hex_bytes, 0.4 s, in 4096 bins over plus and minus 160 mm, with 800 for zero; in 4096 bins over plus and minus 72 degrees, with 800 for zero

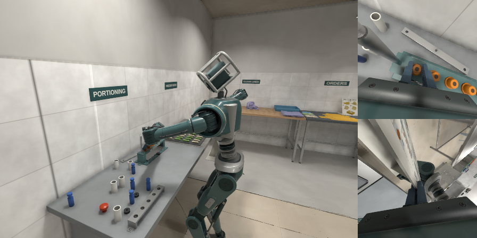R 349 451 1463, 13 68 -72, 80 -50 -33, 2. L -255 535 1186, -56 82 13, 23 1 97, 23. Base. Camera 638, 0 25 97, 100 -1 0

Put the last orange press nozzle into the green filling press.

800800800800800800FF47F7801809800800800AE7800800800
